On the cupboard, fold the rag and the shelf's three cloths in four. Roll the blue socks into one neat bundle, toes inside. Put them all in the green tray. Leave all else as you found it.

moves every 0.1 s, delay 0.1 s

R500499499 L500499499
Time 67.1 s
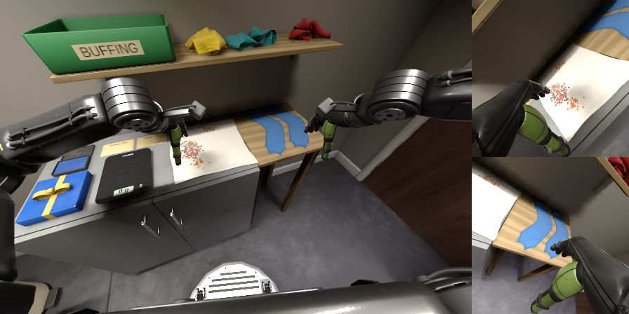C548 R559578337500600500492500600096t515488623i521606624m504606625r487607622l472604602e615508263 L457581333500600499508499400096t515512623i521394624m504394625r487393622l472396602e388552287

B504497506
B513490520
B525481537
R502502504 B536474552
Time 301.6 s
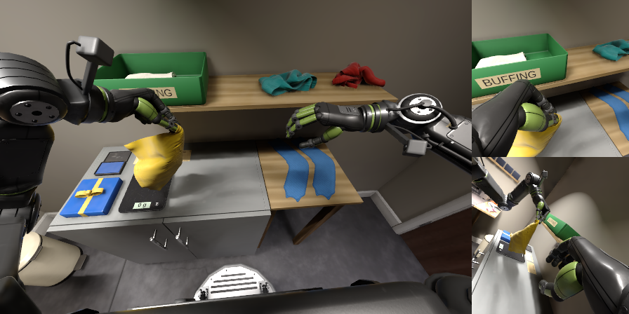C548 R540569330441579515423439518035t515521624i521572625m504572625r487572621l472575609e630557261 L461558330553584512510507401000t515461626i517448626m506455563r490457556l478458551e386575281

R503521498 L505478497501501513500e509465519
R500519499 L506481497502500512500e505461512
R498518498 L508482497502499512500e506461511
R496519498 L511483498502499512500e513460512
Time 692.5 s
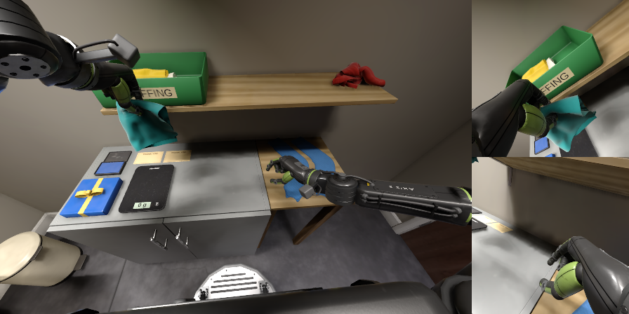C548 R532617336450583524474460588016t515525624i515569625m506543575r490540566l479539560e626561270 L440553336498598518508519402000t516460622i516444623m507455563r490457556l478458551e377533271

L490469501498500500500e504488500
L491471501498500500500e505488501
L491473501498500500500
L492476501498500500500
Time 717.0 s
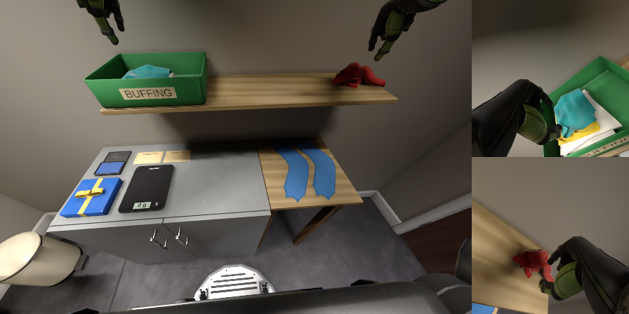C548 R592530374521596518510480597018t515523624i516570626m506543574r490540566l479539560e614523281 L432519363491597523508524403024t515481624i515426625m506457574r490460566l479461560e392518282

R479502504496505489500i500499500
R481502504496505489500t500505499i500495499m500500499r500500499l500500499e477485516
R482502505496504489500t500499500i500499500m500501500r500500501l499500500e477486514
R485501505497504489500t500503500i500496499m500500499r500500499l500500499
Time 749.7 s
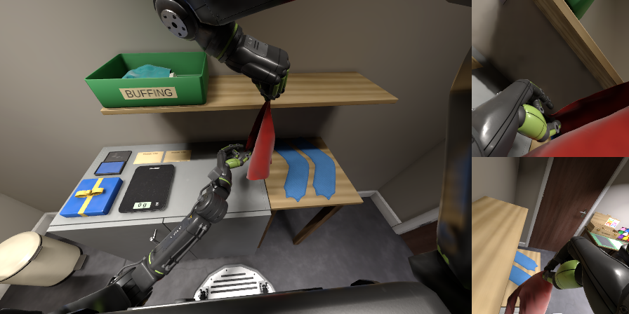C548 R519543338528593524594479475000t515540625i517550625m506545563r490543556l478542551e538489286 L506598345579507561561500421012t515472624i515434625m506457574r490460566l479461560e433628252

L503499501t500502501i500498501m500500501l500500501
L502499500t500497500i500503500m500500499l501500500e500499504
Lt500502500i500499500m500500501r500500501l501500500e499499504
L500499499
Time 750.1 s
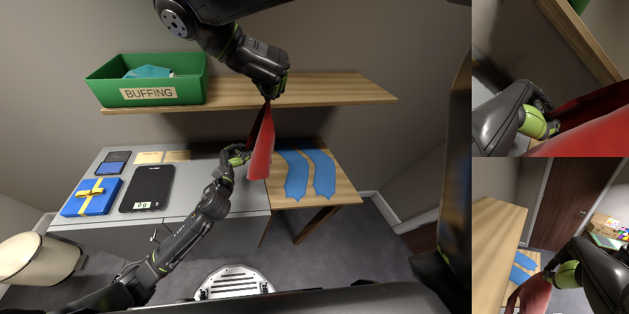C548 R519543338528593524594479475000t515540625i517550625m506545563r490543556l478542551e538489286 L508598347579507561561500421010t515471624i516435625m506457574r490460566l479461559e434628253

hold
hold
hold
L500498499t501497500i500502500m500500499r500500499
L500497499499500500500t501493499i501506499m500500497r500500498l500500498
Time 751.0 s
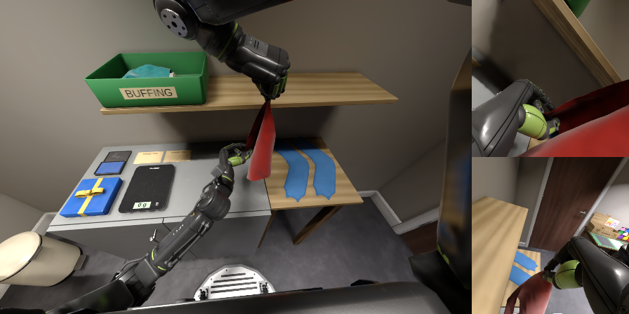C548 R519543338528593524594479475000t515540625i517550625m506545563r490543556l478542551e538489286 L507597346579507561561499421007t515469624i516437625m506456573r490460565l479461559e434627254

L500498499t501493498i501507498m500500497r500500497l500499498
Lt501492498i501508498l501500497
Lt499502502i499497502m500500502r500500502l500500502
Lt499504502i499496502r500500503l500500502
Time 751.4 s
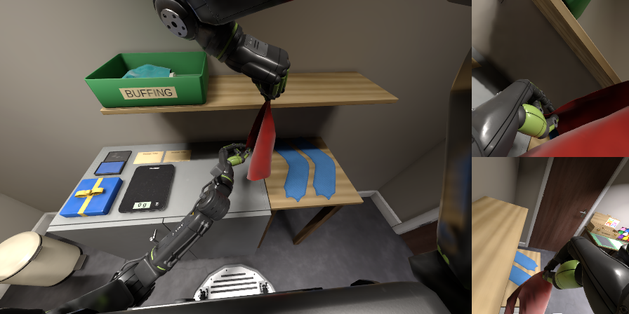C548 R519543338528593524594479475000t515540625i517550625m506545563r490543556l478542551e538489286 L507597346579507561561500421000t516462622i517445623m507457571r490460563l479461557e434627254

Lt499506502i499495502l500500502
Lt500497501i501504501
hold
Lt500494500i501507500
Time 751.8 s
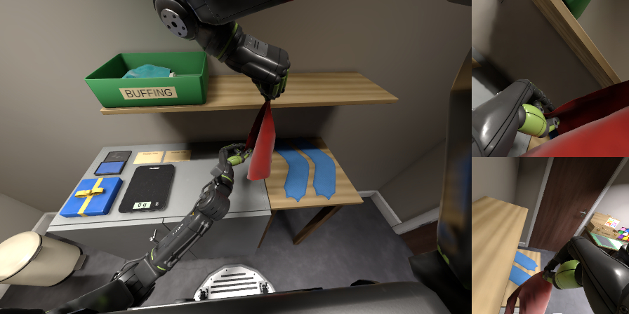C548 R519543338528593524594479475000t515540625i517550625m506545563r490543556l478542551e538489286 L507597346579507561561500421002t515465625i516441626m507456574r490460566l479461559e434627254

Lt500494500i501507499
Lt500494500i500505499
Lt500496499i500506499
Lt501492497i502511497m500500498r500499498l500500499
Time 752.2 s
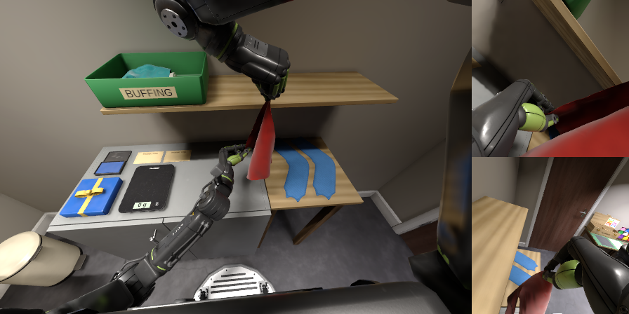C548 R519543338528593524594479475000t515540625i517550625m506545563r490543556l478542551e538489286 L507597346579507561561500421000t515461625i517446626m507456574r490460566l479461559e434627254

Lt502487495i503516494m500500497r500500497l501500497
Lt501486495m500500497r500500497
Lm500500497r500500497l501499497
Lm500500497r500500497
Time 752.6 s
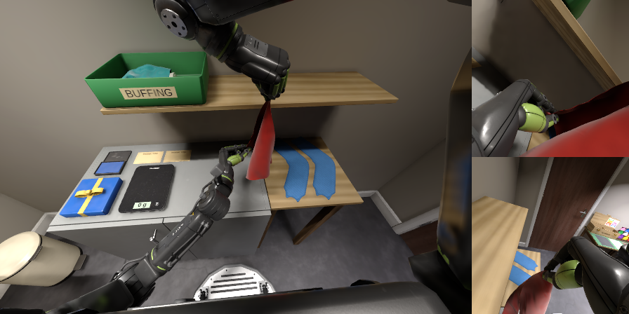C548 R519543338528593524594479475000t515540625i517550625m506545563r490543556l478542551e538489286 L507597346579507561561500421000t515460625i517448626m507456571r490460563l479461556e434627254

Lm500500497r500500497l500500498
Lm500500497r500500497l500500498
Lm500500497l500500498
Lm500500497r500499498l500499498
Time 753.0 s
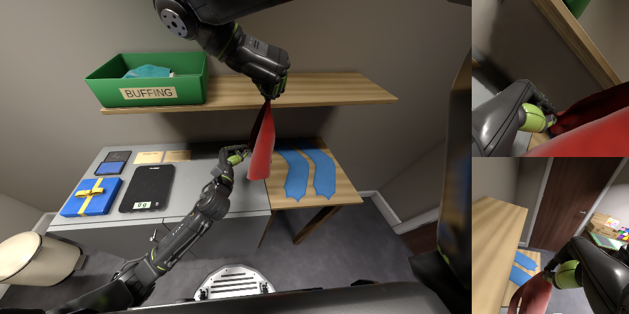C548 R519543338528593524594479475000t515540625i517550625m506545563r490543556l478542551e538489286 L507597346579507561561500421000t511460624i518450625m507456567r490460559l479460553e434627254

Lm500500497r500499498
Lm500499498l500499499
Lr499499499l500499499
Lm500499499
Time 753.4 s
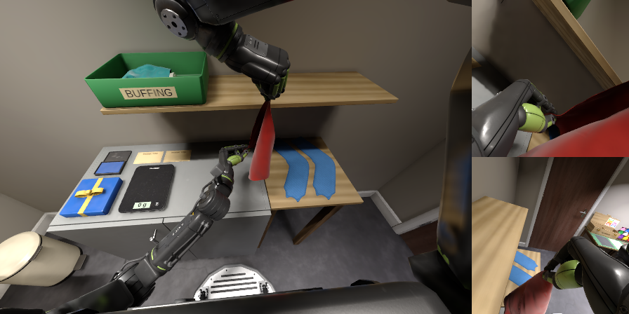C548 R519543338528593524594479475000t515540625i517550625m506545563r490543556l478542551e538489286 L507597346579507561561500421000t511459624i518451625m507456563r490459557l478459552e434627254

Lr500499499
Lr500498499
hold
hold
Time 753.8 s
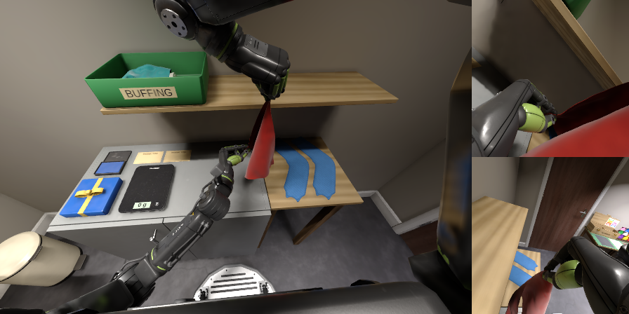C548 R519543338528593524594479475000t515540625i517550625m506545563r490543556l478542551e538489286 L507597346579507561561500421000t511459624i518451625m507455563r490457556l478458551e434627254

hold
hold
hold
hold
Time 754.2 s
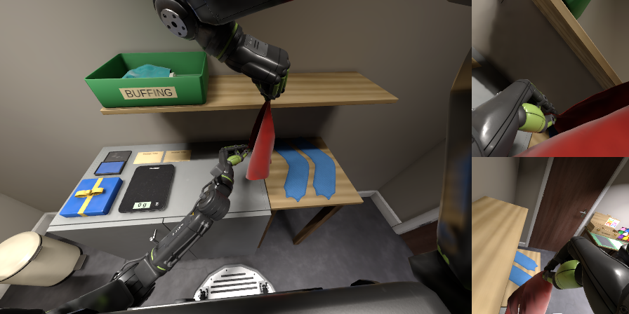C548 R519543338528593524594479475000t515540625i517550625m506545563r490543556l478542551e538489286 L507597346579507561561500421000t511459624i518451625m507455563r490457556l478458551e434627254

hold
hold
hold
hold
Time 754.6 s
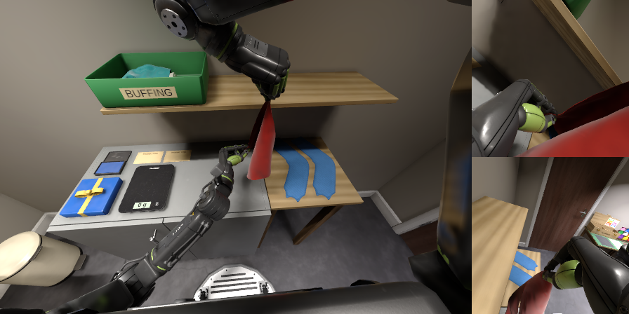C548 R519543338528593524594479475000t515540625i517550625m506545563r490543556l478542551e538489286 L507597346579507561561500421000t511459624i518451625m507455563r490457556l478458551e434627254

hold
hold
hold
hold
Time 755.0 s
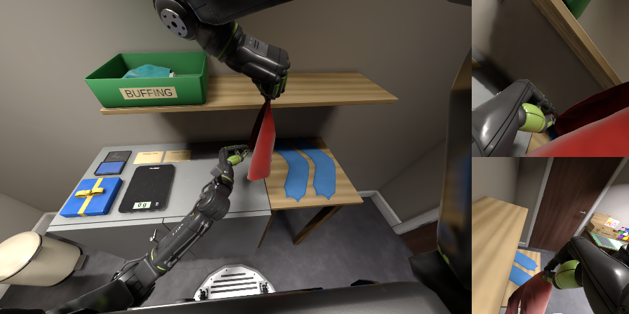C548 R519543338528593524594479475000t515540625i517550625m506545563r490543556l478542551e538489286 L507597346579507561561500421000t511459624i518451625m507455563r490457556l478458551e434627254

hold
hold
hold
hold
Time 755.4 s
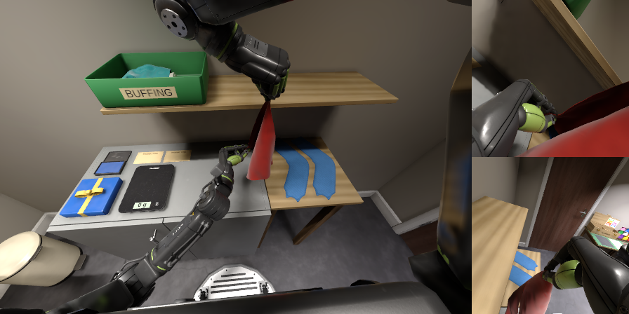C548 R519543338528593524594479475000t515540625i517550625m506545563r490543556l478542551e538489286 L507597346579507561561500421000t511459624i518451625m507455563r490457556l478458551e434627254

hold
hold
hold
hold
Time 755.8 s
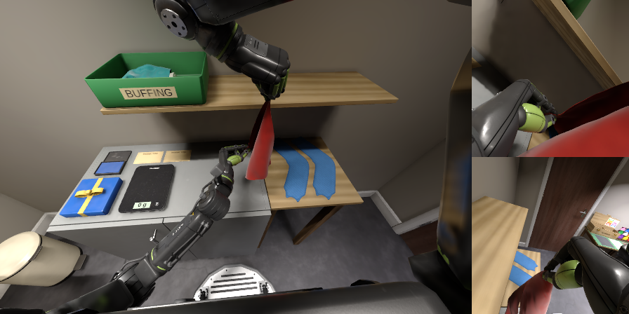C548 R519543338528593524594479475000t515540625i517550625m506545563r490543556l478542551e538489286 L507597346579507561561500421000t511459624i518451625m507455563r490457556l478458551e434627254

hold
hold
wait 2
R501500498500498500500 L498498498500500501500
R501500497501496501500e509499502 L495497497500500503500
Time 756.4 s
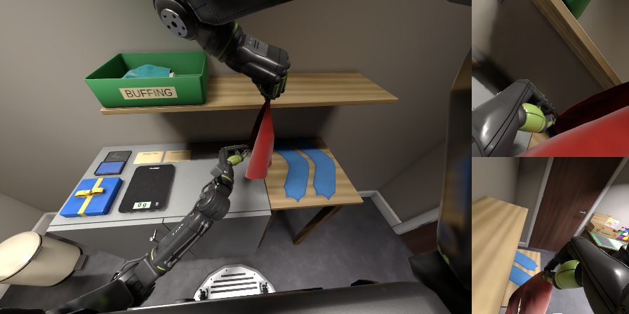C548 R519543338528593525594479475000t515540625i517550625m506545563r490543556l478542551e538489286 L507597346579508561561500421000t511459624i518451625m507455563r490457556l478458551e434627254

R501500497501493501500e515499503 L492496496499501505500
R502501497501489501500 L489495495498502506500
R502501496501487502500 L485493494498503508500
R503500494501485502500 L483492493498503509500
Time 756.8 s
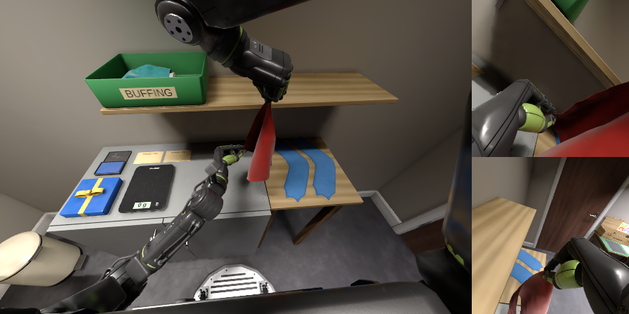C548 R520544337524593529597480485000t515540625i517550625m506545563r490543556l478542551e543488286 L504596345579513559560502420000t511459624i518450625m507455563r490457556l478458551e428626256

R503501494502484502500 L482492492498504509500e469486512
R503502495502484502500 L482492492498504510500e469484512
R502501496501484502500 L483491493498503510500e473484510
R502501496501485502500 L485491494498503509500e477484509
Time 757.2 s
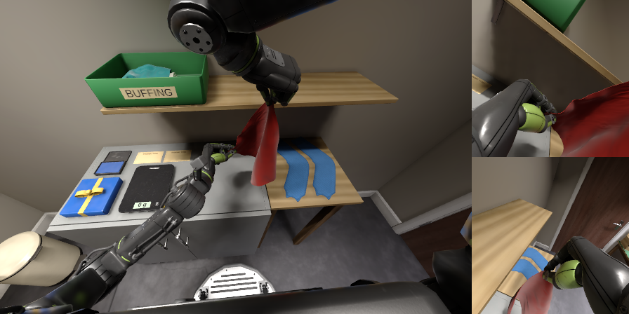C548 R520544336512593536598483511000t515540625i517550625m506545563r490543556l478542551e552485282 L495592341579528554554509416000t511459624i518450625m507455563r490457556l478458551e416620261

R502502496501486502500 L486492494498503508500e478485508
R502503496501487502500 L487492494498503507500e480485508
R501502496501488502500 L488492494498503507500
R501502496501488501500 L488491494498503508500
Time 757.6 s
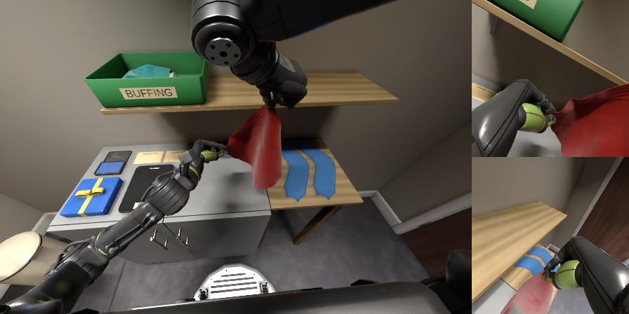C548 R521546334501592539594485531000t515540625i517550625m506545563r490543556l478542551e561483279 L488590339578539549549512414000t511459624i518450625m507455563r490457556l478458551e406614264

R501503496501488501500 L488491494499502508500
R501504496501487502500 L488491495499502507500
R501504496501487502500e522507503 L489491494498503507500
R501504496502487502500e524511508 L489490494498503508500
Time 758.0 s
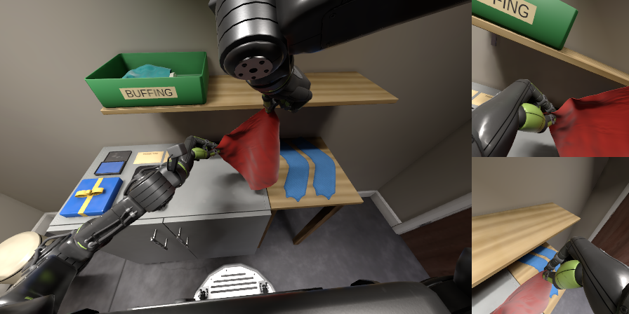C548 R520548333492591540586487549000t515540625i517550625m506545563r490543556l478542551e569484278 L483587336575549545544515411000t511459624i518450625m507455563r490457556l478458551e399607267

R501504497502487502500e522511506 L489490495498503508500
R501504497501488502500 L489491495498503507500
R500504496501488501500 L490491493498503507500
R499503496501487501500 L490490493499502507500
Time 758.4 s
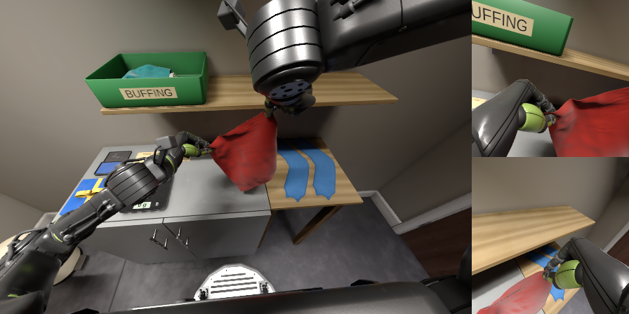C548 R520550333483590539577487562000t514540625i517550625m506545563r490543556l478542551e579488280 L478584334571557541539517409000t511459624i518450625m507455563r490457556l478458551e392599269

R500504496501487502500 L489490494499502507500
R501504496501488502500 L490490495498503508500
R500505496501488502500 L491489495498503508500
R499505497501487502500 L490490494498503508500
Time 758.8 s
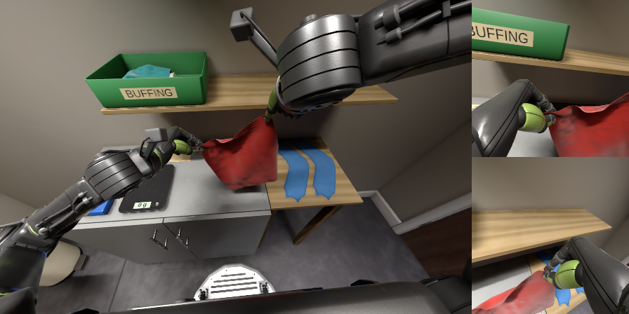C548 R519552331473589536562487577000t514540625i517550625m506545563r490543556l478542551e588492280 L473580332565567536532519407000t511459624i518450625m507455563r490457556l478458551e388592271

R499505497501487501500 L490490494498503507500
R499505496502487501500 L490489494498503507500
R499505496502487502500e518512497 L491489494498503507500
R499505497501487502500e518513497 L491489494498502508500
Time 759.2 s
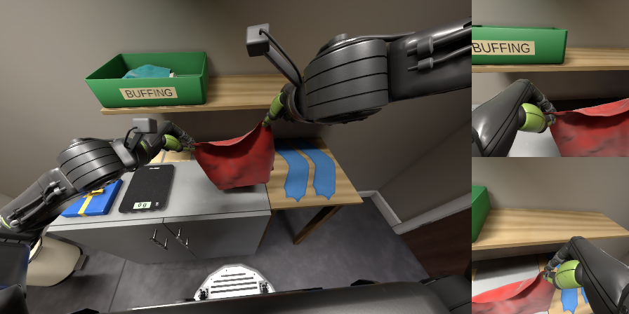C548 R518555330464588532546487588000t514540625i517550625m506545563r490543556l478542551e596498280 L468576329558575531526519405000t511458624i518450625m507455563r490457556l478458551e384585272

R498505497501487502500e518516498 L491489494498502508500
R498507496501486502500 L490488494498503508500e493481502
R497507496502485502500 L490486493498504509500
R496507496502484502500 L490486492498504510500
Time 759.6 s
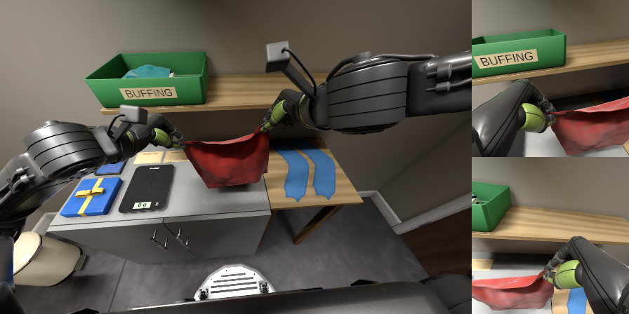C548 R517558329456586525527486595000t514540625i517550625m506545563r490543556l478542551e604505279 L463571327550583527520520404000t510458624i518450625m507455563r490457556l478458551e381577273

R496508496502484502500 L490486493498504510500
R496508496501484502500 L491486494498503509500
R496507497501486502500 L492488494498503508500
R497505497501488502500 L493490494498503507500
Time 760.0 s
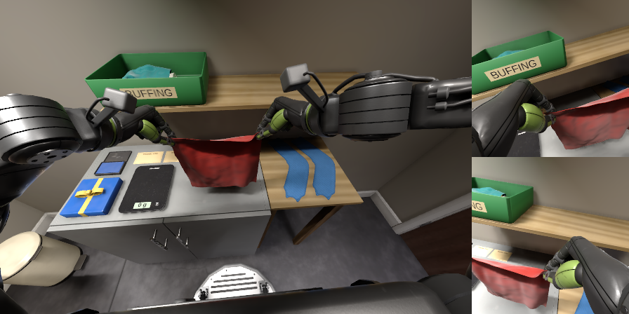C548 R515561328450585516506485599000t514541625i517550625m506545563r490543556l478542551e612514278 L459567324540589523513519403000t510458624i518450625m507455563r490457556l478458551e380569275

R498504497501491502500 L494492496499502505500
R498502498501494501500 L497494497499501503500
hold
L499498499500500501500
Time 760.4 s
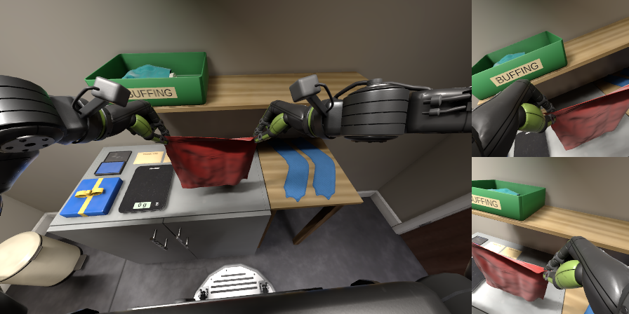C548 R513564327446584510492483598000t514541625i517550625m506545563r490543556l478542551e615519278 L456563322533592519508518402000t511458624i518450625m507455563r490457556l478458551e379565276

hold
hold
hold
hold
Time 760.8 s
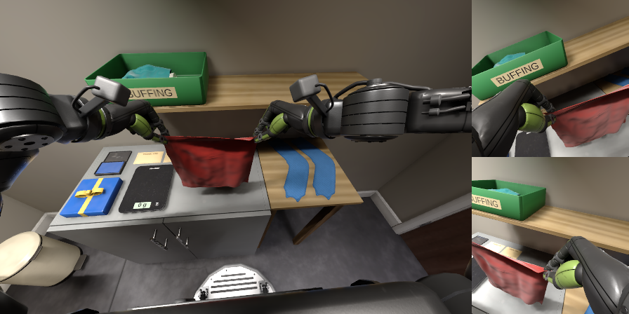C548 R513564327446583510492483598000t514541625i517550625m506545563r490543556l478542551e615519278 L456563322532593519508518402000t511458624i518450625m507455563r490457556l478458551e380565276

hold
hold
hold
L500499498
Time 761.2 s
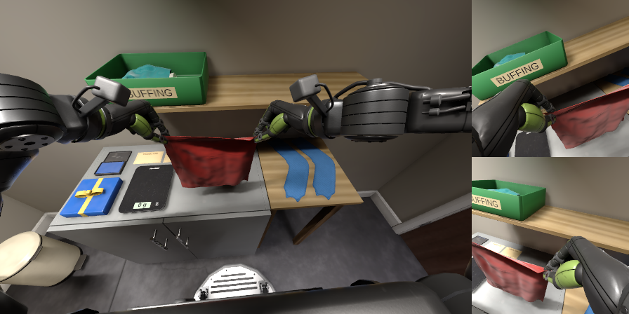C548 R513563327446583510492483598000t514541625i517550625m506545563r490543556l478542551e615519278 L456563322532593519508518402000t511458624i518450625m507455563r490457556l478458551e380565276

hold
hold
hold
hold
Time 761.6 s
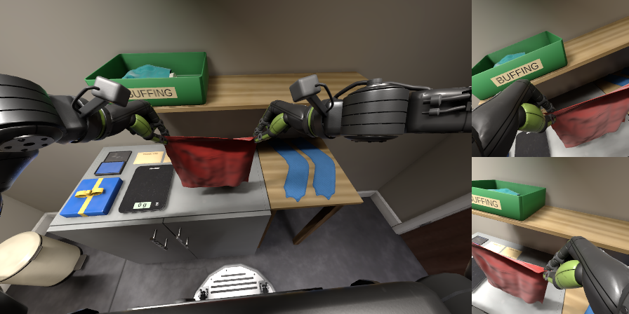C548 R513563327446583510492483598000t514541625i517550625m506545563r490543556l478542551e615519278 L456563322532593519508518402000t511458624i518450625m507455563r490457556l478458551e380565276

hold
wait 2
R501499497499500500500 L500499498499500500500
R501500495497500500500 L500500496498500500500
R501501493495500499500 L501501492496500499500
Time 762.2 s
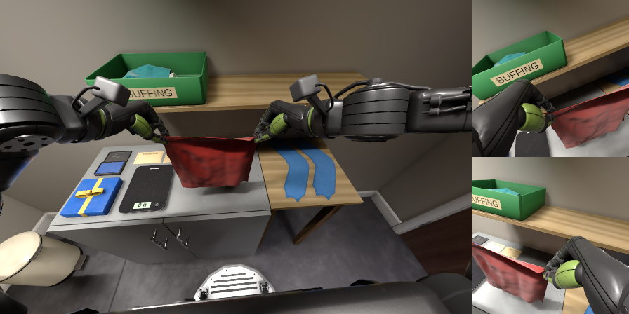C548 R513564327446584510492484598000t514541625i517550625m506545563r490543556l478542551e615519277 L456563322533593519508517402000t511458624i518450625m507455563r490457556l478458551e380565276

R501502491494500499500e498493496 L501502489493500499500
R501502487492500499500e498493496 L501503487491500500500
R501503485490500498500 L501504486490500500500
R502504484489500498500 L501505484489500499500e498493499
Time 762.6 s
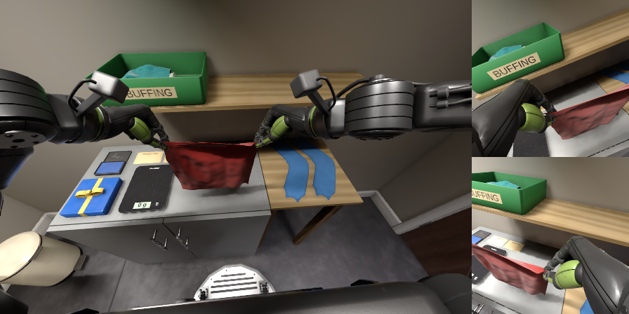C548 R514565322447585502492493599000t514541625i517550625m506545563r490543556l478542551e615517276 L457565318533594510508508401000t511458624i518450625m507455563r490457556l478458551e380564277

R502505483488500498500 L501506483487500499500e495487496
R502505482487499498500 L501506483487500499500e496491497
R502506482487499498500 L502507482487500499500e498492498
R502507483488500498500 L502508482487500499500e495491495
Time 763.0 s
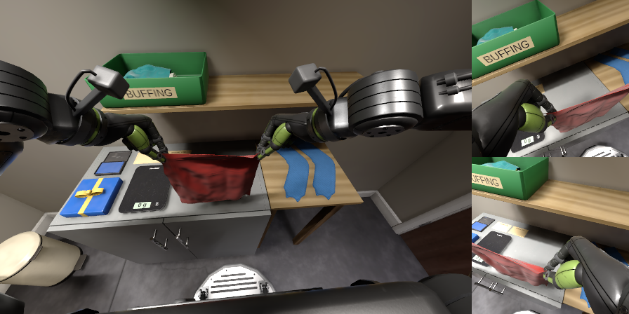C548 R514567315449585486492512599000t514541625i517550625m506545563r490543556l478542551e614516276 L457568310535593493508489401000t511458624i518450625m507455563r490457556l478458551e379560277

R502507483488500498500 L501508483488500499500e495496495
R502508484488500498500 L501509483488500499500e497501497
R501509485489500498500 L501510485489500499500
R501509487491499498500 L501510487491501499500
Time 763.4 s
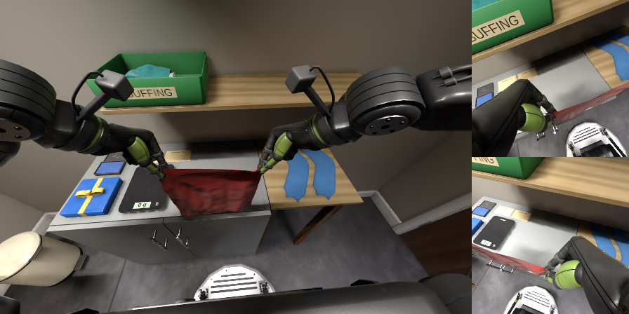C548 R515571307451582470492530595000t514541625i517551625m506545563r490543556l478542551e614516276 L458572302537590475508470405000t511458624i518450625m507455563r490457556l478458551e378558275

R501509489493499499500 L501511489492501499500
R501509491495500499500 L501510492495500500500
R501510494497500499500 L501510494497500500500
R501512497498500500500 L500513497
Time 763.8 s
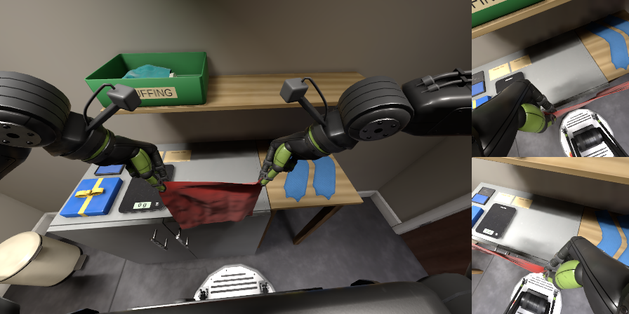C548 R515575302453579461493541591000t514541625i517551625m506545563r490543556l478542551e614517278 L459577297537586465508459409000t511458624i518450625m507455563r490457556l478458551e377560274

R501515498 L500515499
R500517499 L500517500
R500519500 L500519500
R500519500 L500519501
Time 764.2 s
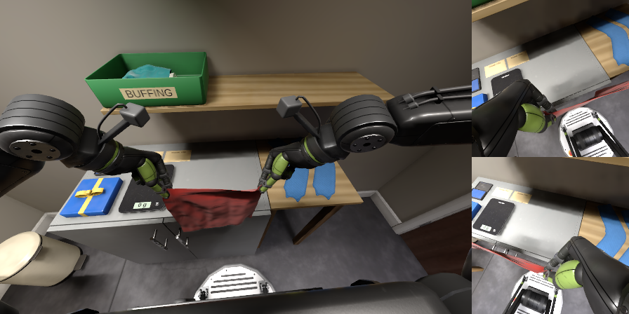C548 R515582302453578459493543590000t514541625i517551625m506545563r490543556l478542551e613519280 L459584297537585463507458409000t511458624i518450625m507455563r490457556l478458551e376564271

R500518500e499511509 L499518501
R500515502502500500500e500512508 L499516502501500500500
R500513504503500500500e499508506 L500514505502500500500
R500512507504500500500 L499511508504499501500
